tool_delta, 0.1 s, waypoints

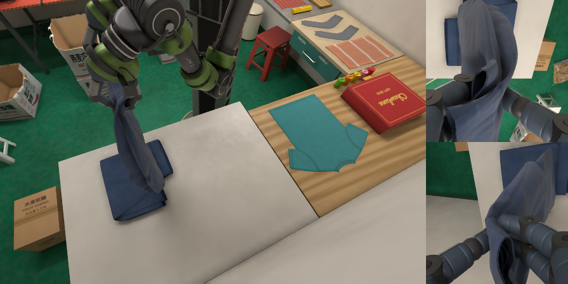R -257 359 429, -34 89 -31, 82 44 37, 0, tips 0 -6 143, 12 9 145, -12 9 145. L -206 372 306, -28 96 -7, -85 -28 -45, 0, tips 0 6 141, 12 -9 145, -12 -9 144. Base. Camera 865, 4 87 50, 100 -5 0

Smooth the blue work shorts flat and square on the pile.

R501498501487500502500t500523486i500480490m500479490 L500503501523501503501t500479487i500518491m500518491 B500500500
